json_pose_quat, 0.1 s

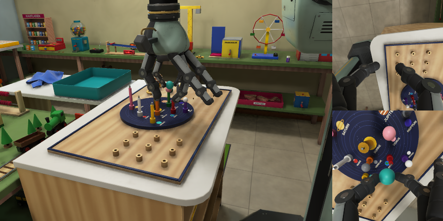R 498 -38 149, -3 -2 -100, -90 -44 4, 24, tips 0 -22 145, 23 85 142, 0 19 147, -23 84 143. L 407 361 252, 0 0 -100, 96 -28 0, 27, tips 0 23 145, 23 -103 129, 0 -22 146, -23 -103 129. Base. Camera 276 857 435, 24 -89 -40, -97 -25 -3
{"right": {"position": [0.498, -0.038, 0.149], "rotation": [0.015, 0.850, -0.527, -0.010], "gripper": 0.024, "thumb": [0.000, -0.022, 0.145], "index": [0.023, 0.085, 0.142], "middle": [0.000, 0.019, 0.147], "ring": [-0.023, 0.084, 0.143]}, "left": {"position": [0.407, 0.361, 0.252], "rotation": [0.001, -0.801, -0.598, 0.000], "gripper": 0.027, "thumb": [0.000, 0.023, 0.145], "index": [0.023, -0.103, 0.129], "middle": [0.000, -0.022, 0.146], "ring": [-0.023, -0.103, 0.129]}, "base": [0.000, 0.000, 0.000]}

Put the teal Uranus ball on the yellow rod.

{"right": {"position": [0.520, 0.008, 0.160], "rotation": [0.012, 0.817, -0.576, -0.009], "gripper": 0.009, "thumb": [0.000, -0.011, 0.141], "index": [0.023, 0.085, 0.143], "middle": [0.000, 0.002, 0.140], "ring": [-0.023, 0.088, 0.139]}, "left": {"gripper": 0.028, "thumb": [0.000, 0.023, 0.144]}}
